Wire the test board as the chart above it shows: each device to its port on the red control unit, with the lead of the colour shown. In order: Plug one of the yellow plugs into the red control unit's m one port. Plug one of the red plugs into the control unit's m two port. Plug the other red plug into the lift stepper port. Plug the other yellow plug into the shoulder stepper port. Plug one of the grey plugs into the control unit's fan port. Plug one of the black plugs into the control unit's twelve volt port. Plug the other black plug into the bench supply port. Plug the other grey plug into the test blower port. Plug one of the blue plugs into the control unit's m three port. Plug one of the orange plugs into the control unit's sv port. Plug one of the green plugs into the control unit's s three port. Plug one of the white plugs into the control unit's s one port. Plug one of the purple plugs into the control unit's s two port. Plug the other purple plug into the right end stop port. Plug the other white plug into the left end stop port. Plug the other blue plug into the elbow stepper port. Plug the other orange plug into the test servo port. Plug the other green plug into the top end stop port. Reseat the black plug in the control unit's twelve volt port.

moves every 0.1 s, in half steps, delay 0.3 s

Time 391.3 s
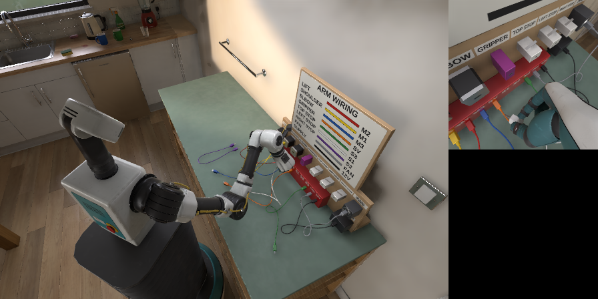C546 R562732433506590542565529429000t520536624i516557626m507545563r490543555l477542551e494721378

R497506497t498528488i505471485
Rt497520493i504478491m500500499l501501500
Rt496514495i503483493
hold
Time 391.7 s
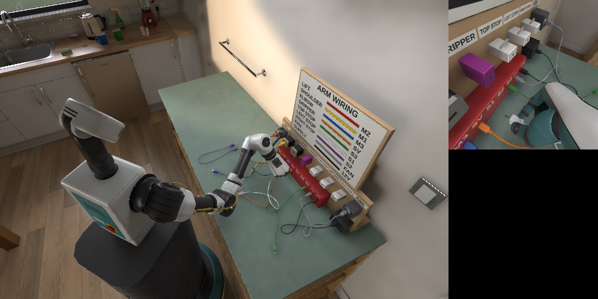C546 R563738430529590531551513415000t520536624i516557626m507545563r490543555l477542551e487724382

Rt498516495
Rt500516495i502483494
R497496501
Rt504517494
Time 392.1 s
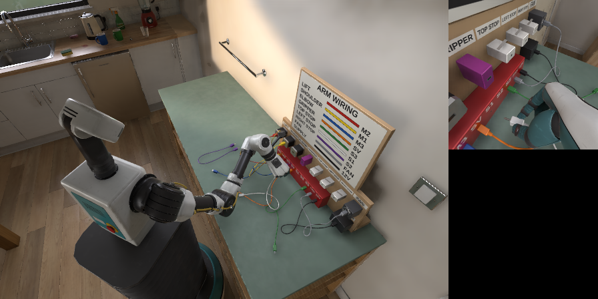C546 R563738430529590531551513415001t515535625i517557626m507545562r490543555l478542551e487724382

hold
R498496499
hold
hold
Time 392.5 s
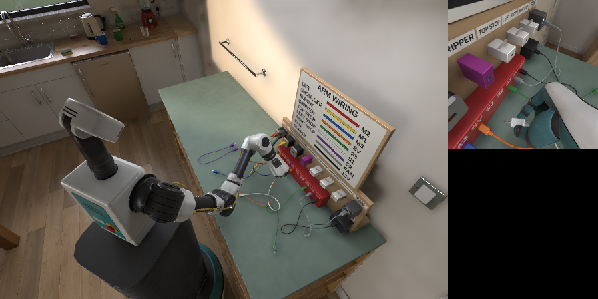C546 R563738430529590531551513415001t514535625i516557626m507545562r490543555l478542551e487724382

R495512496495518481500
R495528491490534463500
R497542497488534460500t503518494i503482493l500499500
R505546504492524466500t503516495i503483494
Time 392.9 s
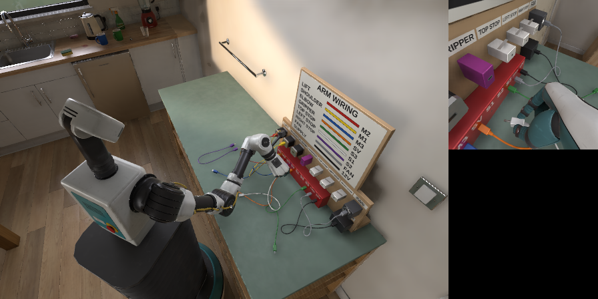C546 R563738430531590531550512414001t515535625i516557626m507545562r490543555l478542551e485724383

R516548509496514479500
R522544509498506488500i502483493
R520528509t503518494i502482493
R511514505t503521492i502479491m500500501
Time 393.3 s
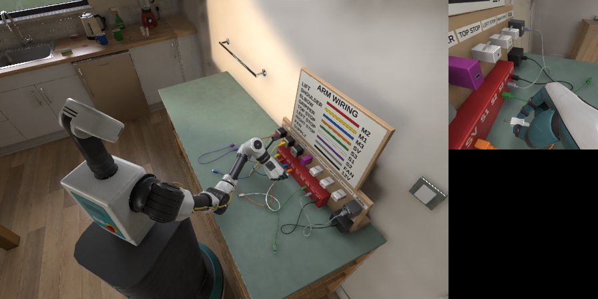C546 R565747430557581515532495405001t515535625i518557627m507545562r490543555l478542551e480725386

Rt503520493i501481492
Rt503517494i500484493
Ri503484494
R498496499
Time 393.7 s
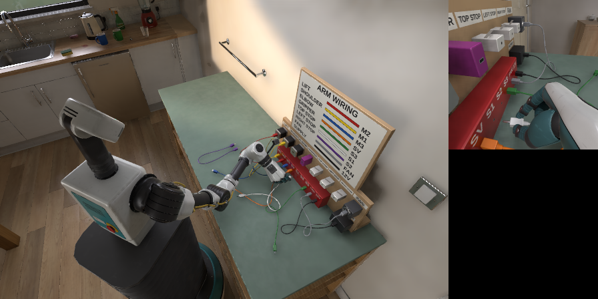C546 R569753431560579514530494405001t515535625i517557626m507545562r490543555l478542551e481723388

Rt503516495
hold
R497496501500502500500
R505498504499504502500
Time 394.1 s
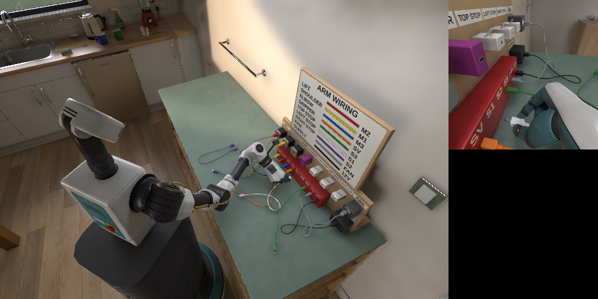C546 R569753431559579514530494405001t516535625i516557626m507545563r490543555l478542551e482723388

R511498509500506504500
R517498511
R515498511501504503500
R512496507
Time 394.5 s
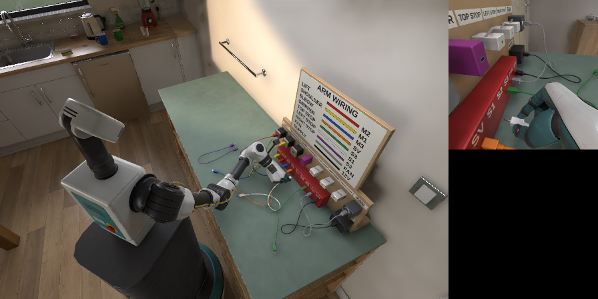C546 R570753432559580512528494404001t516535625i516557626m507545563r490543555l478542551e483721390

R509494504
R506496500
R503496499
hold
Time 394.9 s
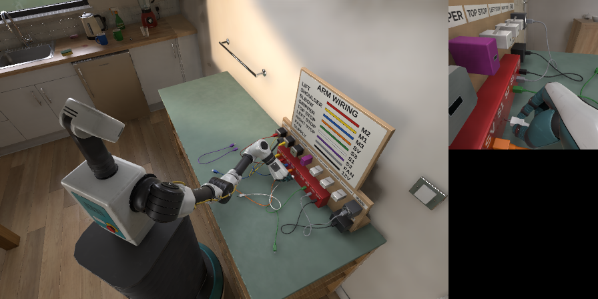C546 R573753434558581511526495404001t516535625i516557626m507545563r490543555l478542551e486716394

hold
R500496500
hold
Rt503518494i503482493
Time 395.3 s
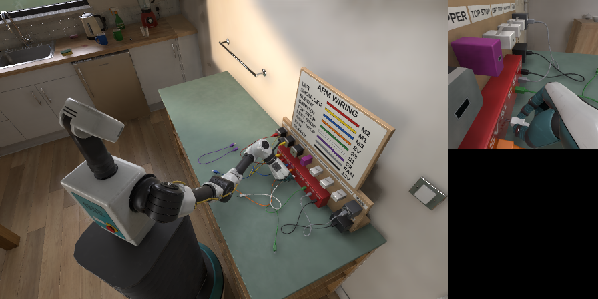C546 R574754434558581511526495404001t516535625i516557626m507545563r490543555l478542551e486716394

R502496501t503522491i503477490
R505496504t504525490i504474488
R510496508t504527488i503471486
R511496509t504529487i502468483
R511496509t506530486i506467483
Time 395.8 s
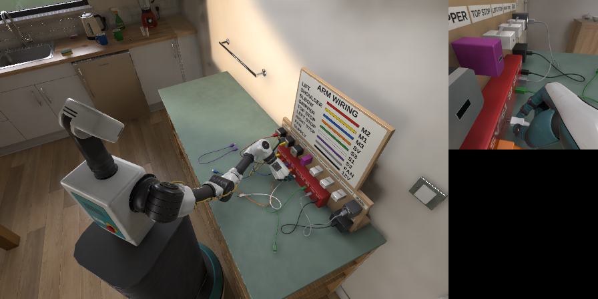C546 R575754434558581511526495403000t516536624i520558627m507545563r490543555l478542551e487715395

R511496509t507530486i506467483
R511498509
R511498509
hold
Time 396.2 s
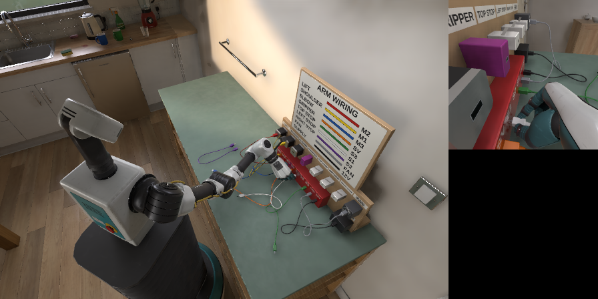C546 R576753435558581511526495403000t514537624i516558626m507545563r490543555l478542551e488712397

hold
R502498505t506522491i505474489
R498498504t502508498i501491497
R497498503t500499500i500501500
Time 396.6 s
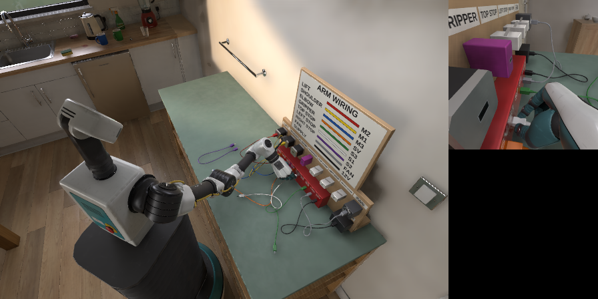C546 R577753435558581511525495403000t513537624i516558626m507545563r490543555l478542551e489710398

R495500502t500497500i500503500
Rt500495500i499504500
R496498500t501489500i499508498m500498503r500498504l501499504
Rt501492501m500499504r500499503l501499503
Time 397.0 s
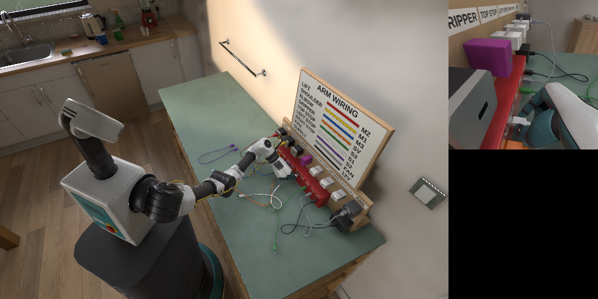C546 R577753436558581511526495404002t513536624i515562627m507545563r490543555l478542551e488712397

Rt502495500i500504498m500499508r500498507l501498506
Rt501496501i500499500r500499504l500499503
Rt501496501m499500503l500500503
Rm499500502r500500502l500500502
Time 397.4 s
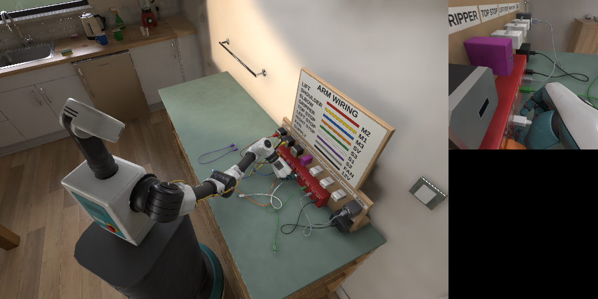C546 R577754436558581512526495404011t515530624i515569625m507544567r490542559l478540554e488712397

R496494500t500494501i501500500m500500502r500500502
R494492500t500493501i500501500m500500502r500500502l501500502
R488484497t499493500m500500502r500500502
R481472494m500500502r500500502l501500501
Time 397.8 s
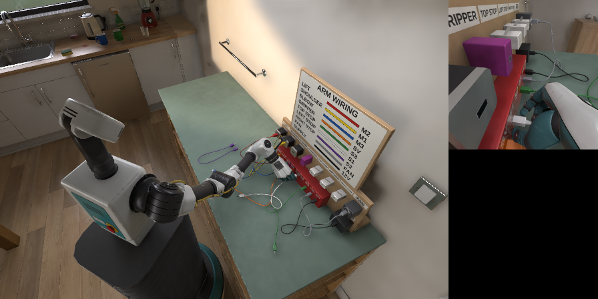C546 R577753436558581512526495404012t516528624i515567625m506543572r490541564l478539558e488712397

R473456493t499495500
R463438491500498500500t499497500
R456422490502494501500t500502500
R452406495502488501500t500504500
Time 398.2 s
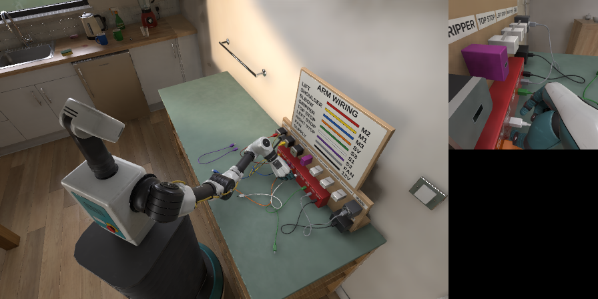C546 R573749435558581512526495404018t515523624i515568625m506543574r490541566l479539559e486715395

R454394502502484501500
R456386507504480502500
R461390510504478502500
R465394511504478502500
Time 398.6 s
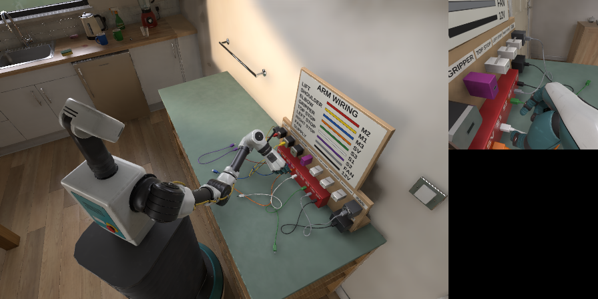C546 R564731435556581517534497406015t515525624i515568625m507543574r490541566l479539559e482720392

R470414509502482501500
R478442506502488501500
R488468503
R493484501
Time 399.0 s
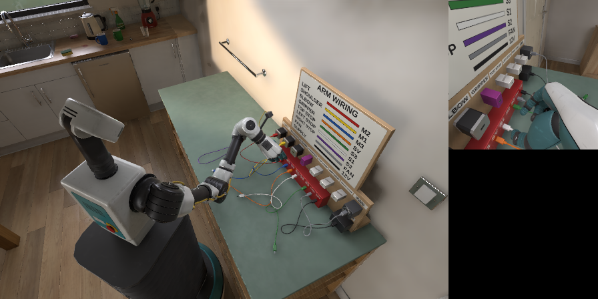C546 R557710438552581528547500412015t515526624i515568625m507543574r490541566l479539559e480718396

hold
hold
hold
B501503500
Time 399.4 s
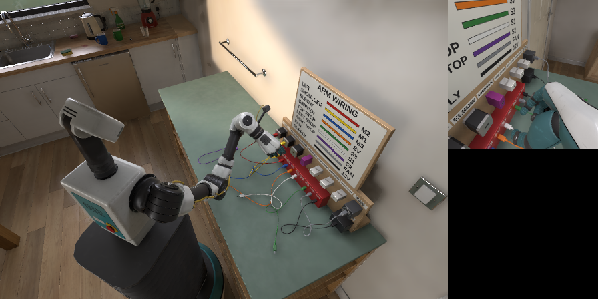C546 R556706438551581529550500413015t515526624i515568625m507543574r490541566l479539559e480717397

B503510500
R496496500 B505520500
B507530500
B510540500
B512549500
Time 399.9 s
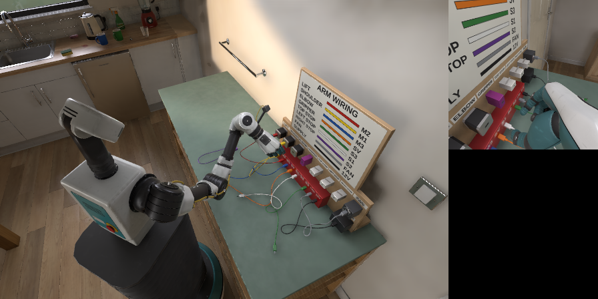C546 R553707441550581529549501413015t515526624i515568625m507543574r490541566l479539559e476717401

B514556500
B515560500
B516563500
B516565500
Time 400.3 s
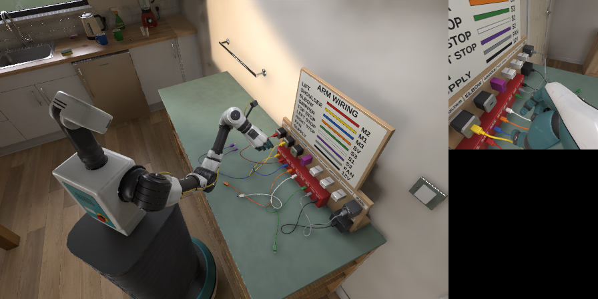C546 R536706455551581529550500413015t515526624i515568625m507543574r490541566l479539559e460717414

B516565500
B516562500
B515558500
B513551500
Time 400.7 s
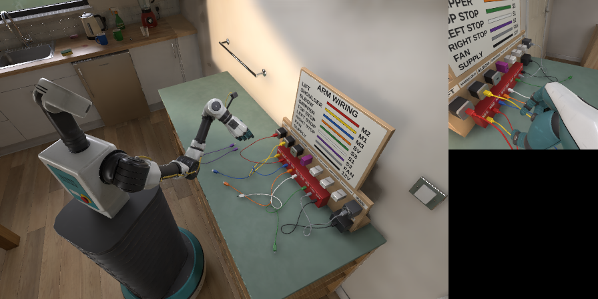C546 R517706471551581529549500413015t515526624i515568625m507543574r490541566l479539559e439717432

B511543500
B508535500
B506525500
B503514500
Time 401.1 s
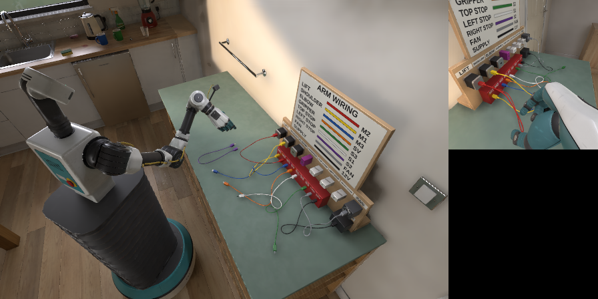C546 R498706488551581529549500413015t515526624i515568625m507543574r490541566l479539559e421717447

hold
R503500497500498500500
hold
hold
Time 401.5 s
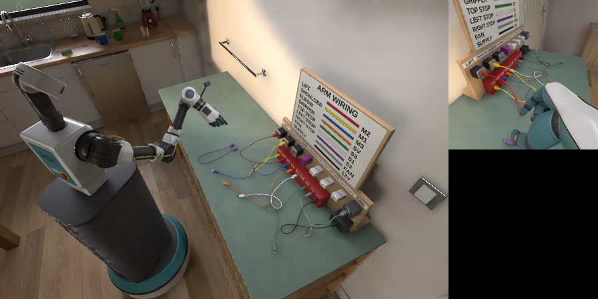C546 R491706494551581529549500413015t515526624i515568625m507543574r490541566l479539559e415717452

hold
R493494501
hold
hold
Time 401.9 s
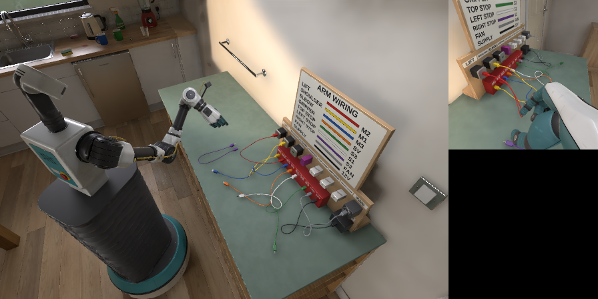C546 R492707493551581529550500413015t515526624i515568625m507543574r490541566l479539559e415717452

hold
hold
R496510498
R498526499
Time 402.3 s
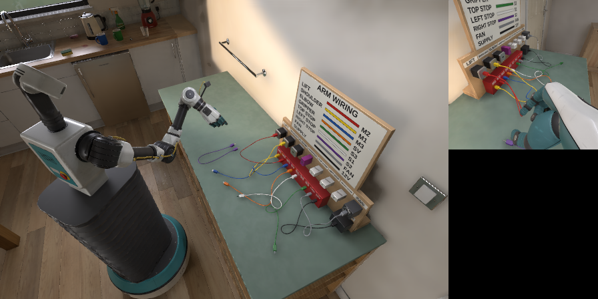C546 R491706493551581529550500413015t515526624i515568625m507543574r490541566l479539559e415717452

R499556497
R502578494
R503600493
R503606493501502498500
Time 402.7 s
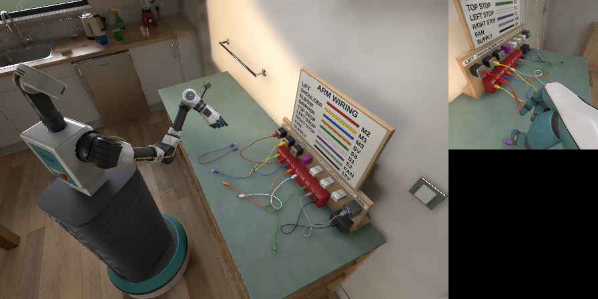C546 R492713493551581529550500413015t515526624i515568625m507543574r490541566l479539559e414720450

R500604494
R500590496
R499562497
R499538497
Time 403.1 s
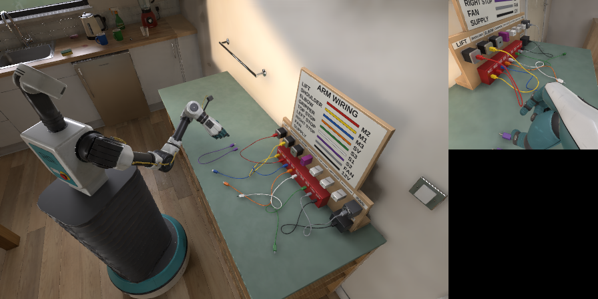C546 R493732492551581529549500413015t515526624i515568625m507543574r490541566l479539559e411727441

R499514497
hold
R498496499
hold
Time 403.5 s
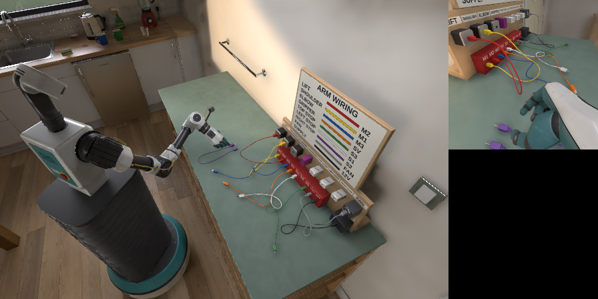C546 R493745491552581529549500413015t515526624i515568625m507543574r490541566l479539559e409729439

hold
R510500502
R523508507500498500500
R538522512
R545536512500496500500
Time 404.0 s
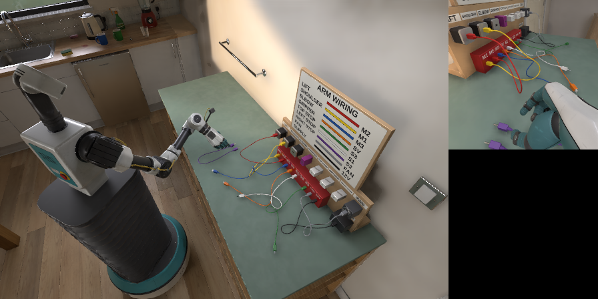C546 R495745492551581529549500413015t515526624i515568625m507543574r490541566l479539559e410729439

R535546510
R517550505
R507544503
R504534502
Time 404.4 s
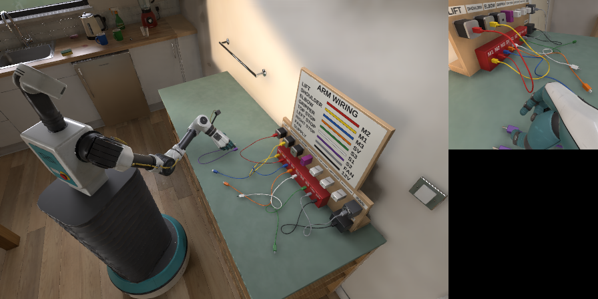C546 R502753494550581530551500414015t515526624i515568625m507543574r490541566l479539559e415726440

R501522503
R499512502
R498504499
hold
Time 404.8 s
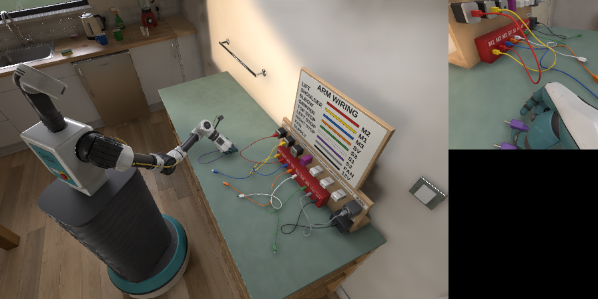C546 R504761495551581530551500414015t515526624i515568625m507543574r490541566l479539559e415726441

hold
Rt499505500i500495500
hold
R496500498i500494500
Rt499505500i500494500
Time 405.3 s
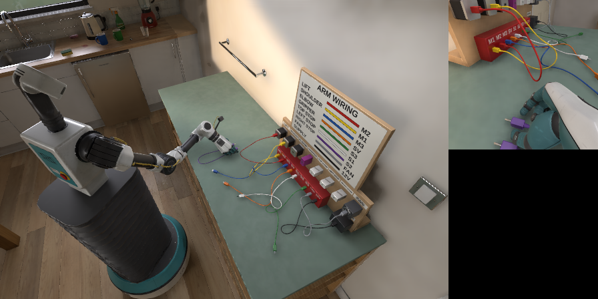C546 R504762495551581530551500414012t516527625i515567626m507543574r490541566l479539559e415725441

Rt499505500i501494500
Rt499505500i501493500
R498500499t499506500i501493500
Rt499507500
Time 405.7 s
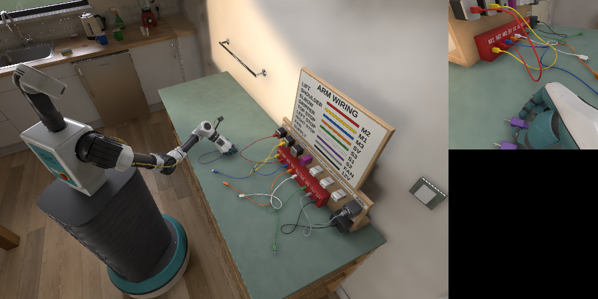C546 R504762495551581530551500414004t516532625i516560626m507543574r490541566l479539559e415726441

Rt500512496i502488496m500500499r500500499l500500499
Rt501523490i504478489m500500497r500500497l500500497
Rt502532484i506470483
Rt502532485m500500497r500500497
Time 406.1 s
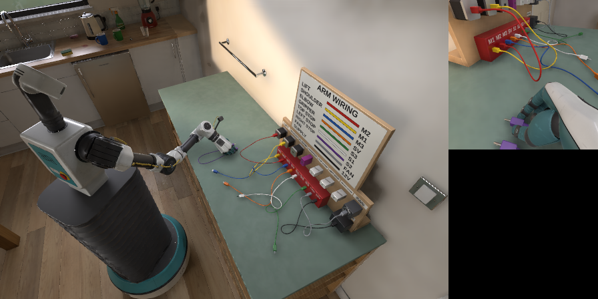C546 R504762495551581530551500414001t516534626i516557627m507543574r490541566l479539559e415726441

Rt502532485i505471485m500500497r500500497l501501498
R497496497m500500497l501501498
R497490497m500500497r500500497l501501498
R498474499t502531486i506470484m500500497l500500498
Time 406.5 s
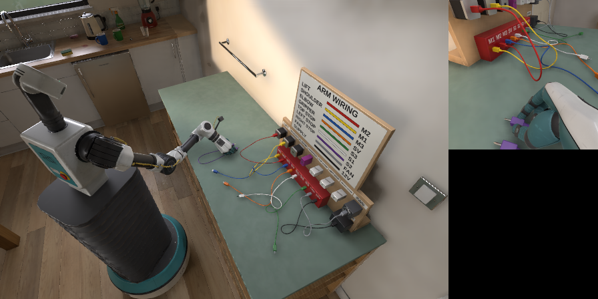C546 R504762495551581530551500414000t517535624i516556625m507543570r490541562l479540556e415726441

R498452499t502524490i504476489m500500497r500501497l500500498
R494428500501500498500t501516495i503484494m500500497l500500498
R487412499503500497500t501515495i502485494m500500497r500501498l500501498
R481404499505500493500r500501498
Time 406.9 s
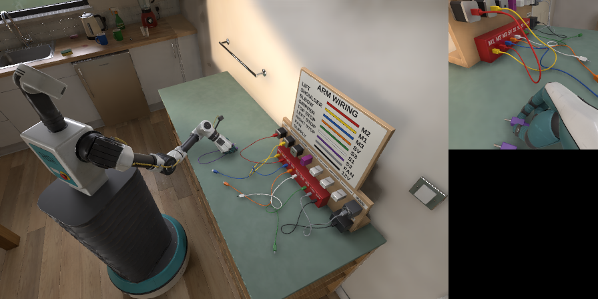C546 R504758494551581530551500414000t516535624i516557626m507543567r490541559l479540553e415726441

R475402498507500490500t502519494i502481493m500501498l500501499
R471402496508500486500t503522492i504479491r499501499
R467402497509500484500t503525490i505476489m500501499r499501499
R465402496511500483500t503528488i505473487
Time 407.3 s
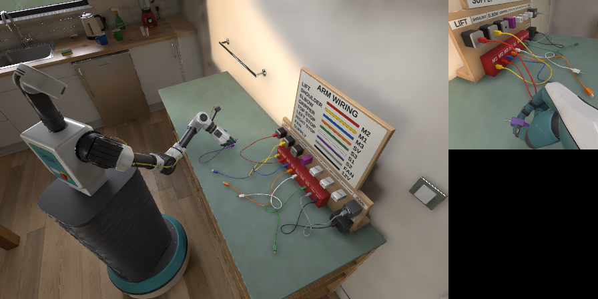C546 R501739494554578533551500414001t515534625i516557626m507544564r490542556l478541551e414726441

R460402496512500481500t504530486i506471485
R458404496512500481500t504532485i506470484
R454410496513500479500
R454408496514500478500t504531486
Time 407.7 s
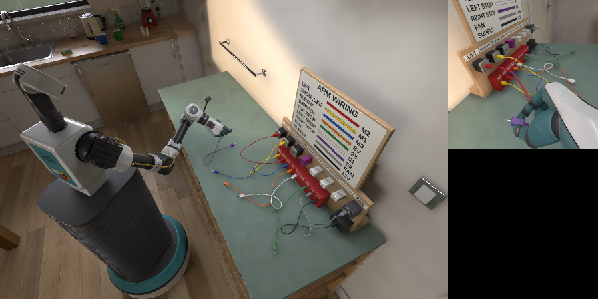C546 R494719494563568538552501414001t516535624i516557626m507545563r490543556l478542551e410727442

R456412497513500479500
R462410497511500483500t504528488i505472486
R475410498507500488500t504530487i505471485
R487408499t504528488i505472486
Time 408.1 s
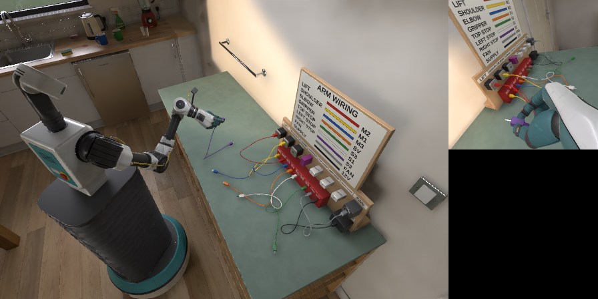C546 R486700494571555544552501414000t516535624i516557626m507545563r490543556l478542551e403726446

R494406498502502496500t503520492i503480491m500501499r500501499l500500499
R496406498t503515495i502485494
R498406499
R498404499i500484494
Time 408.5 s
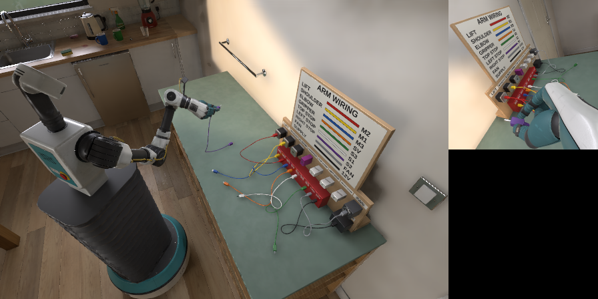C546 R483682494574549545551501414001t516535624i517557626m507545563r490543556l478542551e403720454

R496404498
R496406498
R498408499
R498410499
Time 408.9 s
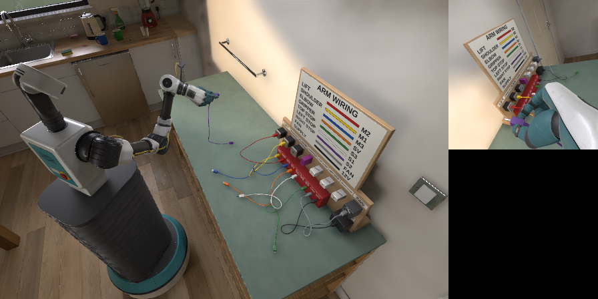C546 R483663494575549545551501414001t517535625i516557626m507546562r490543555l478542550e408708463

R496412498
R496412498
R496414498
R496416498
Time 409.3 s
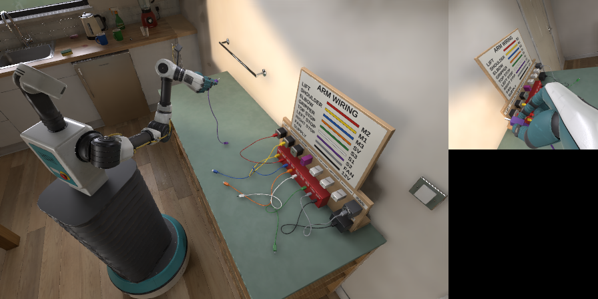C546 R483643494575549545551501414001t517535625i516557626m507546562r490543555l478542550e412694470

R496422498
R496436498
R496454498
R496474498
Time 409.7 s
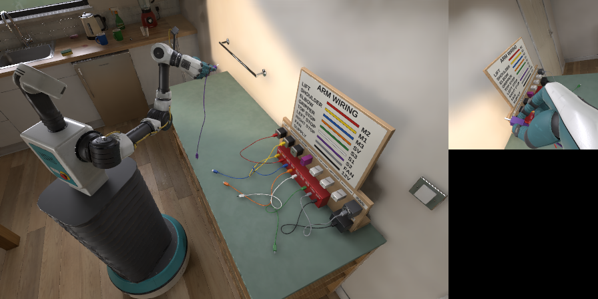C546 R483629494575549545551501414001t517535625i516557626m507546562r490543555l478542550e415679474

R496486498
hold
hold
hold
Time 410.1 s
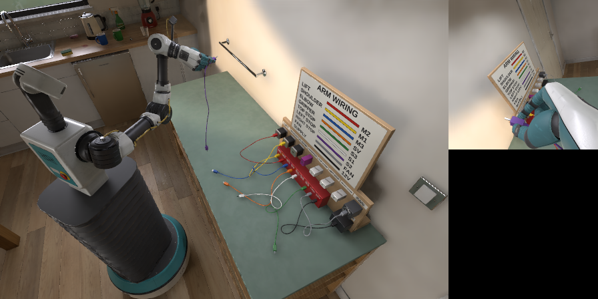C546 R483623494575549545551501414001t517535625i516557626m507546562r490543555l478542550e416674475

hold
Rt501515495m500499501r500500501l500500501
hold
R494498498
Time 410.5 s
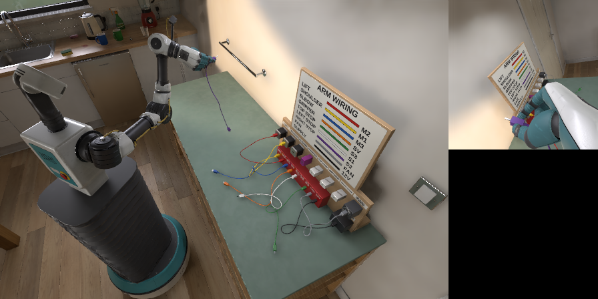C546 R483622494575549545551501414001t517535625i516557626m507546562r490543555l478542550e416674475

hold
hold
hold
hold
